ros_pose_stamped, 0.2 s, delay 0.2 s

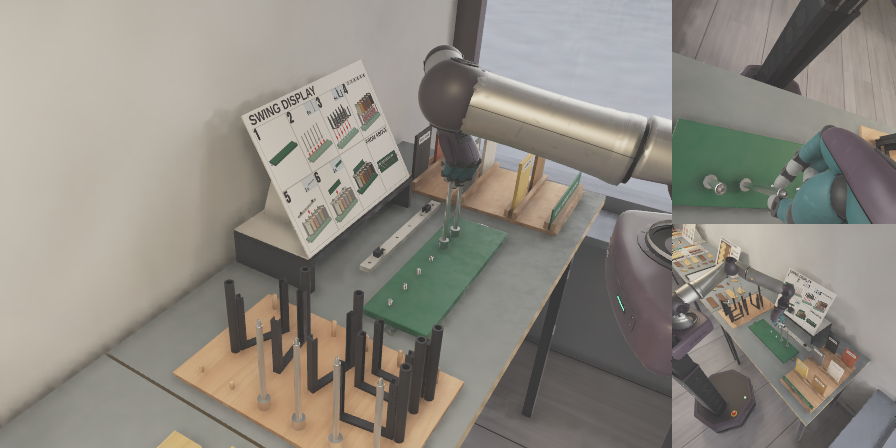R 387 -391 174, 21 -22 -95, -67 68 -31, 0, tips 15 36 124, 16 56 125, 7 45 63, -10 43 56, -22 42 51. Base. Camera 393 773 773, 17 -83 -53, -98 -21 1
pose: {position: {x: 0.3874, y: -0.3909, z: 0.1737}, orientation: {x: -0.376, y: 0.914, z: -0.143, w: 0.058}}
gripper: {position: 0.0001}
thumb: {thumb_x: 0.0150, thumb_y: 0.0355, thumb_z: 0.1243}
index: {index_x: 0.0161, index_y: 0.0563, index_z: 0.1249}
middle: {middle_x: 0.0066, middle_y: 0.0450, middle_z: 0.0627}
ring: {ring_x: -0.0105, ring_y: 0.0431, ring_z: 0.0557}
little: {little_x: -0.0219, little_y: 0.0420, little_z: 0.0509}
base: {forward: 0.0000, left: 0.0000, turn_left: 0.000}

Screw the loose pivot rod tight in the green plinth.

pose: {position: {x: 0.3872, y: -0.3911, z: 0.1741}, orientation: {x: -0.377, y: 0.913, z: -0.145, w: 0.062}}
gripper: {position: 0.0079}
thumb: {thumb_x: 0.0145, thumb_y: 0.0291, thumb_z: 0.1248}
index: {index_x: 0.0155, index_y: 0.0630, index_z: 0.1251}
middle: {middle_x: 0.0066, middle_y: 0.0450, middle_z: 0.0636}
ring: {ring_x: -0.0107, ring_y: 0.0434, ring_z: 0.0554}
little: {little_x: -0.0212, little_y: 0.0412, little_z: 0.0508}
